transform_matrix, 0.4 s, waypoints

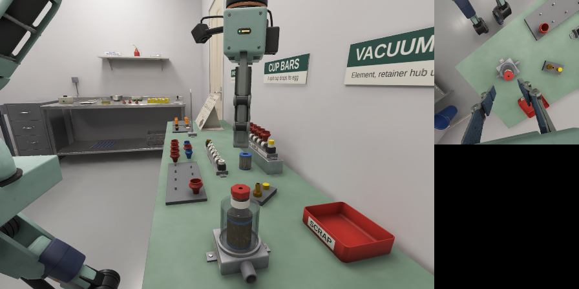R 580 -101 282, 0 0 -100, 28 96 0, 60. Camera 490 -461 366, 12 95 -29, 99 -12 0
matrix: -0.959 0.283 0.003 0.580 0.283 0.959 -0.003 -0.101 -0.003 -0.002 -1.000 0.282; gripper: 0.060

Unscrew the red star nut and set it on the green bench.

matrix: -0.964 0.267 0.002 0.583 0.267 0.964 -0.002 -0.094 -0.003 -0.001 -1.000 0.169
